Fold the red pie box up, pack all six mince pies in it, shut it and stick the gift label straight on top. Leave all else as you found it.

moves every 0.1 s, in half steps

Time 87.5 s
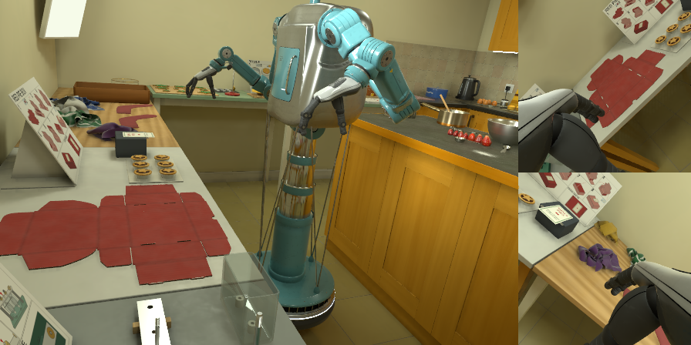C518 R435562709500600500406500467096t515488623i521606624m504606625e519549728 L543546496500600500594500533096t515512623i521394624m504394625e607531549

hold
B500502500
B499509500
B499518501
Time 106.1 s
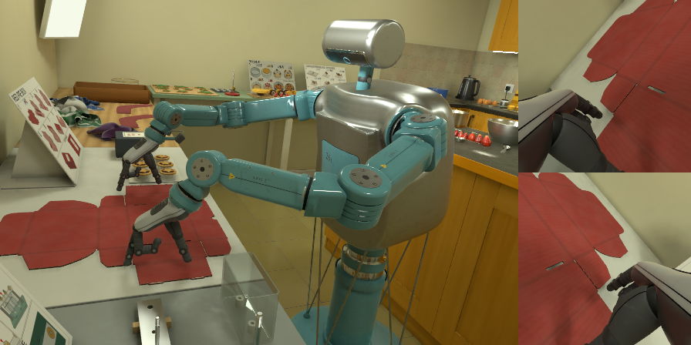C518 R418605524506600504417507445072t515488623i516605624m506543574e481560592 L457605424507600501598493516072t515512623i516395624m506456574e549559415

hold
R500514500 L498514501
R500528500 L498528501
R510528498 L505530509
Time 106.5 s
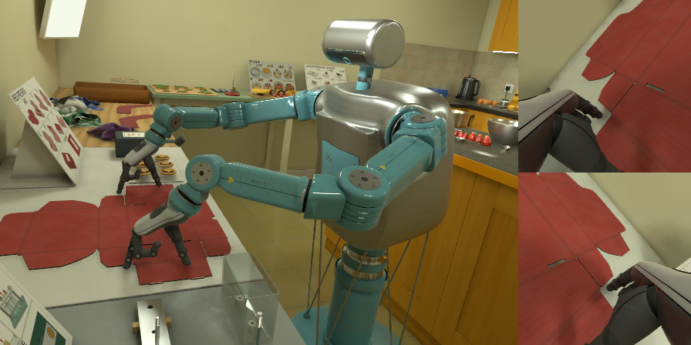C518 R418607524506600504417507445072t515488623i516605624m506543574e481561592 L456607425507600501598493516072t515512623i516395624m506456574e549560416

R523516500 L516518515
R542514510500502500500e507506538 L533516522499502498500
R557512522501502497500 L547512525499504498500
R566510529503502497500i501494502 L556510526501504496500i502506503e538502471
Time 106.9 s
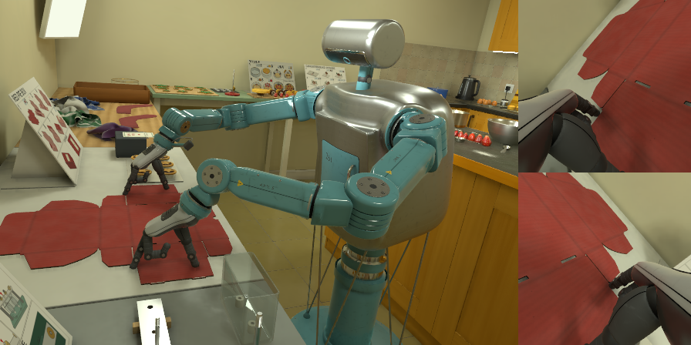C518 R426609526504600502416505446075t515488623i515611622m506543574e483563599 L462609428504600500599496515075t515512623i514389621m506456574e554562413

R569510530503502497500i501493503 L558510526501504496500i502508503e537500474
R567508531501504496500i501491503 L556510526i502509503e537502478
R567508531i501490504 L559512528502504495500i502509503e536504481
R567510531503502497500i501490504 L558512526
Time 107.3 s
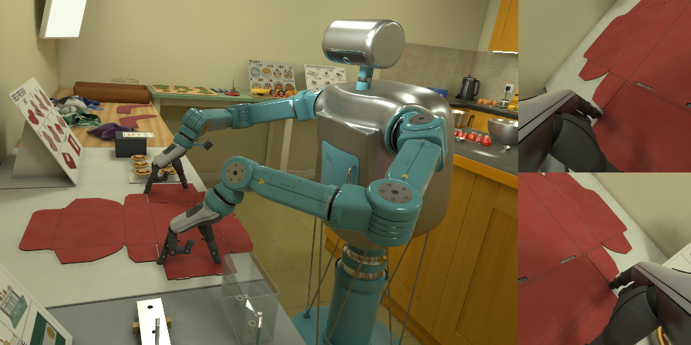C518 R439609532504600502415505448075t515487623i515609622m506543574e486563611 L473609434504600500599496513073t515513623i515394623m506456574e562562407

R567510531503502497500i501490504 L558512526500504494500i502506502
R569510530502504495500t500501501i501489504 L559514528500504494500
R564510530t500502501 L556514526502504493500
R544510520i501489504 L538514516
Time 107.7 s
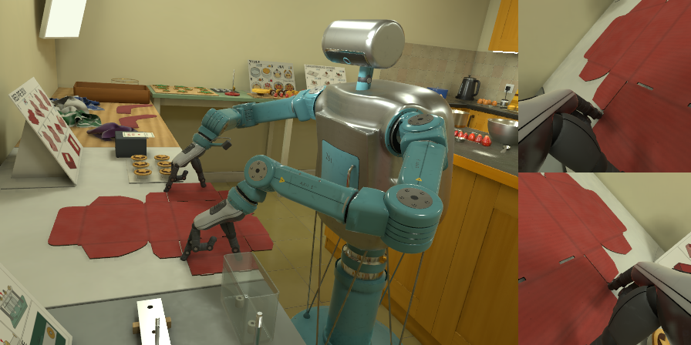C518 R452609538504600502414504450073t515487623i515607623m506543574e491564620 L483609439503600500599497511072t515513623i515395624m506456574e569562404

L519514506t500499501
hold
Ri501490503
hold
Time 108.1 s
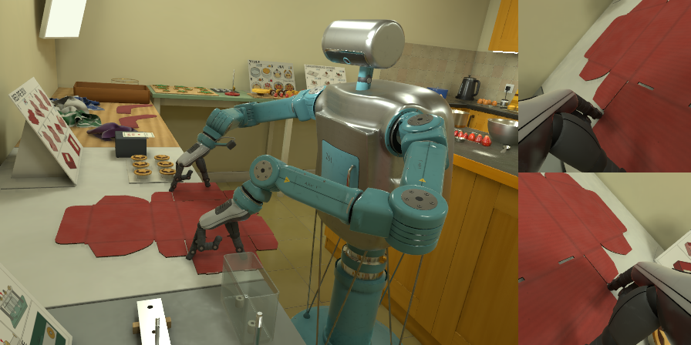C518 R454609539504600502414504450073t515488623i515607623m506543574e492564621 L485609440504600500599496511072t515512623i516395624m506456574e570562404

R498508501 L502512499
R489506498i501489503 L492508496
R486494497 L489494493
R489476500t500499500i500493502 L494476494i500501500
